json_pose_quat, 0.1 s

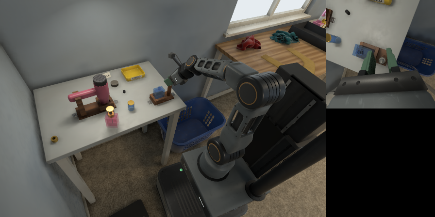R 145 -423 110, 38 -49 -78, -79 -61 -1, 30. Base. Camera 488 230 721, -30 -59 -75, -93 35 9
{"arm": {"position": [0.145, -0.423, 0.110], "rotation": [0.142, 0.847, -0.419, 0.296], "gripper": 0.030}, "base": [0.000, 0.000, 0.000]}

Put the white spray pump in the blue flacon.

{"arm": {"position": [0.145, -0.423, 0.108], "rotation": [0.143, 0.847, -0.418, 0.296]}}
